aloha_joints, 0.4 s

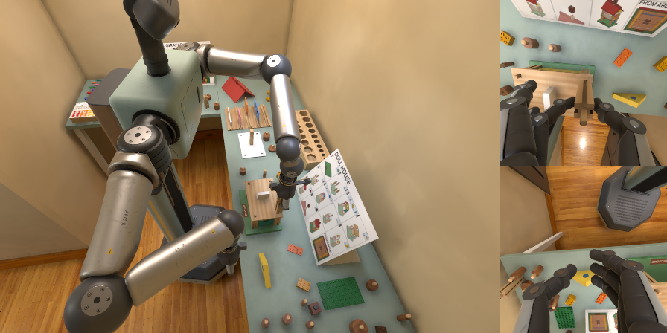R joints 91 87 -110 138 -77 -14 35, 297 -373 190, 0 0 -100, -25 97 0, 20, tips 0 -20 145, 23 18 146, 0 18 147, -23 18 146. L joints 101 -15 -114 76 -67 18 -73, 466 -134 218, -3 3 -100, 26 -97 -3, 19, tips 0 20 144, 23 -77 145, 0 -17 146, -23 -77 146. Torso joints 843. Base. Camera 375 -632 1035, -4 63 -78, 100 10 2
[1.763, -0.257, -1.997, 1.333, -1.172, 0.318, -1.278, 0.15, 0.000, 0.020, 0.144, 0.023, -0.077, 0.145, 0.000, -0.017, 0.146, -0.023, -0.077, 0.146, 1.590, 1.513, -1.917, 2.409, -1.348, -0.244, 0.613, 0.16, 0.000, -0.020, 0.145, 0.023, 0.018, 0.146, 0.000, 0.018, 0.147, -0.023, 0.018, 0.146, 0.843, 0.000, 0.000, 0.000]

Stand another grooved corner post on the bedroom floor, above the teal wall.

[1.757, -0.257, -2.001, 1.333, -1.168, 0.312, -1.278, 0.03, 0.000, 0.009, 0.140, 0.023, -0.077, 0.146, 0.000, 0.002, 0.139, -0.023, -0.076, 0.146, 1.590, 1.513, -1.918, 2.408, -1.347, -0.243, 0.613, 0.16, 0.000, -0.020, 0.144, 0.023, 0.018, 0.146, 0.000, 0.018, 0.147, -0.023, 0.017, 0.146, 0.843, 0.000, 0.000, 0.000]
